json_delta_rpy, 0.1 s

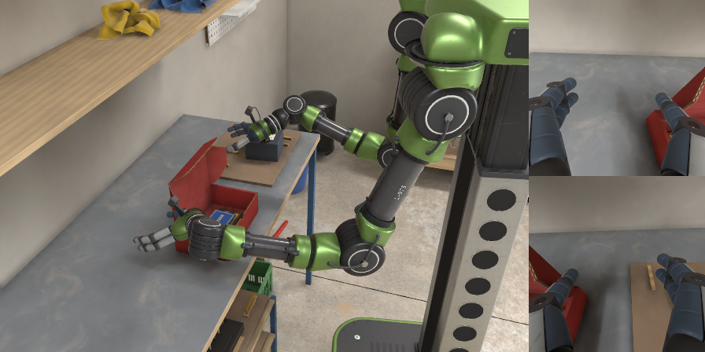R 613 -270 174, 90 -7 -42, -8 -100 0, 110, tips 0 -64 145, 12 63 147, -12 63 147. L 705 185 174, 86 -29 -42, -32 -95 0, 110, tips 0 64 145, 12 -63 146, -12 -63 147. Base. Camera 265 1180 1026, 13 -82 -55, -99 -14 -2

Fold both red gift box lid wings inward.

{"right": {"position": {"x": 10.4, "y": -2.1, "z": 0.4}, "rotation": {"roll": 0.0, "pitch": 0.1, "yaw": -0.9}}, "left": {"position": {"x": 11.4, "y": -2.4, "z": 0.3}, "rotation": {"roll": 0.0, "pitch": 0.0, "yaw": 1.0}}}
